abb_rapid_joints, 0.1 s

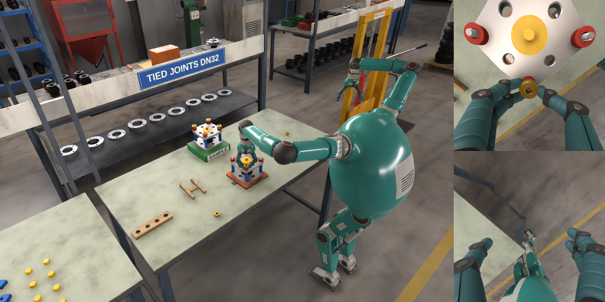R joints 30 123 -3 111 123 -87 156, 366 -412 221, 0 0 -100, -66 -75 1, 121, tips 0 -70 145, 12 68 146, -12 68 147. L joints 87 115 -71 110 -72 82 -119, 375 483 138, 1 0 -100, -72 -69 0, 18, tips 0 19 145, 12 -18 146, -12 -14 145. Torso joints 440. Base. Camera -564 1326 1111, 65 -50 -57, -63 -77 -5
T_ROB_R: MoveAbsJ [30.2,122.7,-2.9,110.9,122.6,-87.3,155.9], vmax, fine, tool0;
T_ROB_R: g_MoveTo 120.8;
T_ROB_R: Set_thumb [0.0,-69.8,145.1];
T_ROB_R: Set_index [11.5,68.5,146.4];
T_ROB_R: Set_middle [-11.5,67.9,146.5];
T_ROB_L: MoveAbsJ [87.2,114.9,-71.0,110.1,-72.2,82.5,-119.2], vmax, fine, tool0;
T_ROB_L: g_MoveTo 17.7;
T_ROB_L: Set_thumb [0.0,18.6,144.7];
T_ROB_L: Set_index [11.5,-18.3,146.1];
T_ROB_L: Set_middle [-11.5,-14.1,144.9];
Set_torso [439.9];
Set_base [0.0,0.0,0.0];

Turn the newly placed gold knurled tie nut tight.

T_ROB_R: MoveAbsJ [30.0,122.7,-2.8,110.8,122.5,-87.3,155.9], vmax, fine, tool0;
T_ROB_R: g_MoveTo 120.4;
T_ROB_R: Set_thumb [0.0,-69.4,145.2];
T_ROB_R: Set_index [11.5,67.7,146.6];
T_ROB_R: Set_middle [-11.5,67.6,146.6];
T_ROB_L: MoveAbsJ [87.1,114.8,-70.8,109.8,-72.1,82.7,-123.8], vmax, fine, tool0;
T_ROB_L: g_MoveTo 3.0;
T_ROB_L: Set_thumb [0.0,-14.8,125.6];
T_ROB_L: Set_index [11.5,9.7,133.5];
T_ROB_L: Set_middle [-11.5,7.7,134.2];
Set_base [0.1,0.0,0.0];
